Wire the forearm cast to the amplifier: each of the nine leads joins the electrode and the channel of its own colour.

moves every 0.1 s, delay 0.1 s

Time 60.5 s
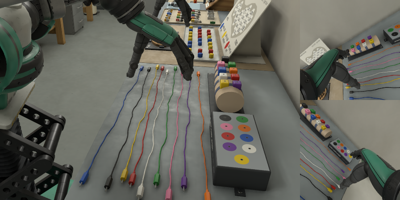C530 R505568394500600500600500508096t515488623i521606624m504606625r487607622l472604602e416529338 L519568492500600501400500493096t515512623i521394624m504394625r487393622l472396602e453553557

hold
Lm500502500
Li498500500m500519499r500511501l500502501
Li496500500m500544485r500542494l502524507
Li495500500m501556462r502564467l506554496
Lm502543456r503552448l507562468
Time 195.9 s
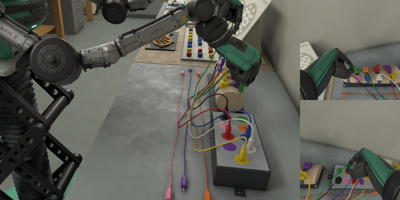C530 R561584419516596523590496456000t515537623i516557625m507545562r490543556l478542551e453562398 L571575496506596473401502484000t515464624i516443626m506455563r490457556l478459551e471562530

R506521502 L505520503
R501522501 L501522501
R499523500 L500523500
R499523500 L500523500
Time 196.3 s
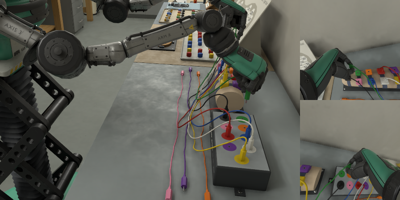C530 R566592420516596523590496456000t515537623i516557625m507545562r490543556l478542551e454562401 L576582498506596473401502484000t515464624i516443626m506455563r490457556l478459551e471562530

R500522500 L500522500
R500520501 L500520500
R500511501 L500512500
R499504500
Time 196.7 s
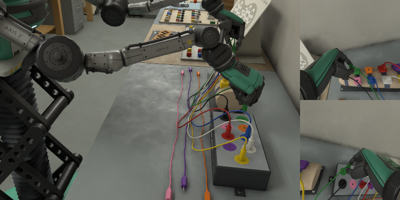C530 R566601420516596523590496456000t515537623i516557625m507545562r490543556l478542551e453564402 L576591498506596473401502484000t515464624i516443626m506455563r490457556l478459551e469565530

L499499500
hold
R500500500500501500500
hold
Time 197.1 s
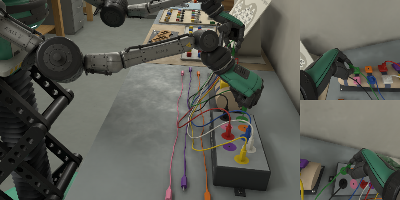C530 R566602420516596523590495456000t515537623i516557625m507545562r490543556l478542551e452565402 L576592498507596473401502484000t515464624i516443626m506455563r490457556l478459551e469566530

hold
hold
R501501503 L502501496500500503500
R502504506499499500500 L503504492501500506500
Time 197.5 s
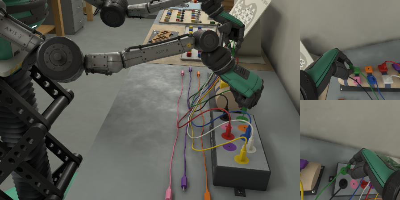C530 R566602420516596523589495455000t515537623i516557625m507545562r490543556l478542551e453565402 L576592498507596473401502484000t515464624i516443626m506455563r490457556l478459551e469566530

R502506506 L503506493501500505500
R501507502 L501507497
R500507500 L500507500
R499508500 L499507500
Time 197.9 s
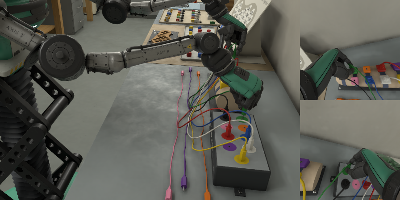C530 R567604422516596522590495456000t515537623i516557625m507545562r490543556l478542551e453564404 L577594496501597474401497483000t515464624i516443626m506455563r490457556l478459551e472562527

hold
hold
hold
R499508499t506531484i507468482 L500508500t506467483i507533481
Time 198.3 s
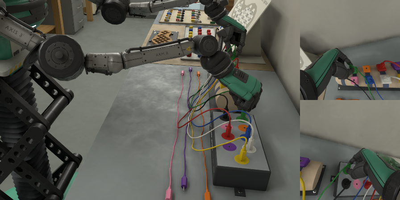C530 R566605422517596522590495456000t516537623i516557625m507545562r490543556l478542551e453565404 L577595496502597474401497483000t515464624i516443626m506455563r490457556l478459551e471563527

R499513499t506534482i507465480 L499512501t507464481i508536479
R498516499t506535481i508465479 L499515501t506463480i508537478
R499516499 L500516501
R498518498t504534482i508464479 L499518502
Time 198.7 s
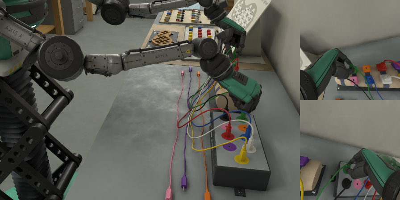C530 R566607422517596522590494456000t518537623i516557625m507545562r490543556l478542551e453565404 L577597496502596474401498483000t516463624i516443625m506455563r490457556l478459551e471563527

R498520498 L499520502t504463480i508539477
R499520499t501534481
hold
hold
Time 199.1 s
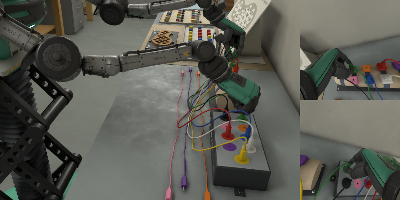C530 R566608421519596522590493456000t520538623i516557625m507545562r490543556l478542551e452566404 L577598496504596473401499484000t516463623i516443626m506455563r490457556l478459551e470564527

hold
R500506500 L500507500
R500500500t500526488i506471486 L500501499
R500499500t500509497i502489496 L501500499t503473487i505530484m500500502r500501502l500501501
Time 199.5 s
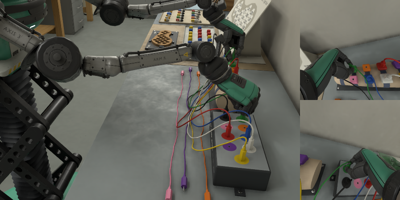C530 R566608421517596522590494456000t520538623i516558625m507545562r490543556l478542551e452566404 L576598496503596474401498483000t515463623i516443626m506455563r490457556l478459551e470564527

Rt501500500i500501500 L500500500t501491497i501510495m500503504r500502506l501501503
R499500500501500501500t500499500 L499500500500500501500t500505500i499495499m500501509r500502505l501502507
R500500500i500501500 Lt500507501i498493500m500501508r500501507
Rt500498499i500501499 Lt500508501i499493500r500501505
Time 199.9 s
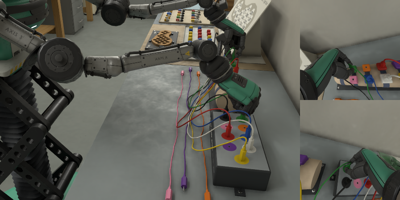C530 R566608421516596522590495456002t520536623i516560626m507545562r490543556l478542551e452566404 L576598496501597474401497483002t515465624i516440625m507457570r490459561l479461555e471564527

Rt500497499i500503499 Lt500505501l500500504
Rt500497499 Lt500501500i500499500m500499502l500500504
R500498500t500498500m500500501 L500499501l500500505
R500491500499500500500t497498501m500500502r500497503l500499501 L500491501
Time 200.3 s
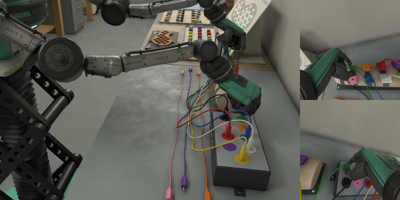C530 R566608421516596522590496456006t520533622i516563625m507545562r490543556l478542551e452565404 L576598496501597474401496483010t515471625i515435625m507456574r490460566l479461560e471564527

R500481499498500500500t496498502i499500501m500499507r500498506l501498505 L500481502501501500500
R500470497498499501500t496498502m500499505r500499505l500498504 L500470503502501500500
R498463495497498502500t497497501i499501500m500499507r500500503l501498506 L499463504503502499500t500501500i500499500l500500499
R490462488495497502500i500501500m499500505r500500502 L493462508505503499500l500500498
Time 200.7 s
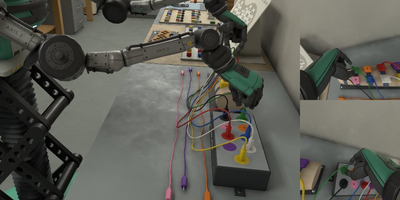C530 R566600420515597521590495457008t516531624i515564626m507544568r490541561l478540555e453564403 L577590497501597476401497484010t515471624i515436625m507456574r490460566l479461563e472562527

R480469480493497503500t499498500m499500505r500500502l501500504e493500476 L485467513508504500500
R470483470492496504500r500500502l501500502 L476479518510505500500l500500498
R463495465490495504500m500500502r500500502l500500502 L470491519510505499500
R459504462490494504500r500500502l500500501 L467500521510505499500
